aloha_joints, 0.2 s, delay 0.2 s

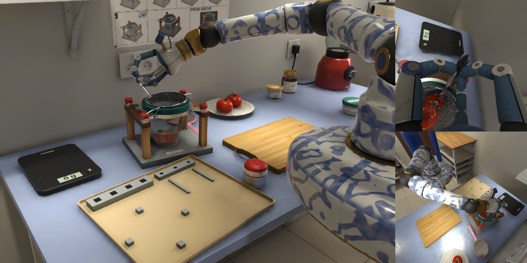R joints 39 82 74 76 -19 34 19, 708 168 227, 34 81 -47, 92 -39 0, 8, tips 0 -16 132, 5 5 132, -10 6 130. Torso joints 580. Base. Camera -169 693 526, 69 -60 -42, -65 -76 1
[0.688, 1.437, 1.289, 1.331, -0.332, 0.590, 0.328, 0.05, 0.000, -0.016, 0.132, 0.005, 0.005, 0.132, -0.010, 0.006, 0.130, 0.580, 0.000, 0.000, 0.000]

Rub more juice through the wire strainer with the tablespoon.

[0.763, 1.432, 1.294, 1.380, -0.324, 0.607, 0.301, 0.00, 0.000, -0.013, 0.131, 0.002, 0.001, 0.128, -0.010, 0.005, 0.129, 0.580, 0.000, 0.000, 0.000]
